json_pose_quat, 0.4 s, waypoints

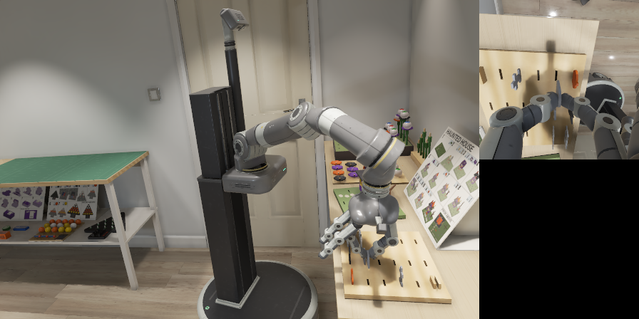R 586 -472 113, -10 10 -99, -97 -24 8, 0, tips 0 -12 175, 30 112 167, 0 10 177, -30 110 168. Base. Camera 685 -1289 649, -45 84 -31, 89 43 -12
{"arm": {"position": [0.586, -0.472, 0.113], "rotation": [0.007, -0.784, 0.616, 0.072], "gripper": 0.000, "thumb": [0.000, -0.012, 0.175], "index": [0.030, 0.112, 0.167], "middle": [0.000, 0.010, 0.177], "ring": [-0.030, 0.110, 0.168]}, "base": [0.000, 0.000, 0.000]}

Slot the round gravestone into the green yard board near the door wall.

{"arm": {"position": [0.575, -0.398, 0.140], "rotation": [0.007, -0.786, 0.615, 0.071], "thumb": [0.000, 0.001, 0.169], "index": [0.030, 0.099, 0.174], "middle": [0.000, -0.009, 0.168], "ring": [-0.030, 0.099, 0.174]}, "base": [0.000, 0.000, 0.001]}
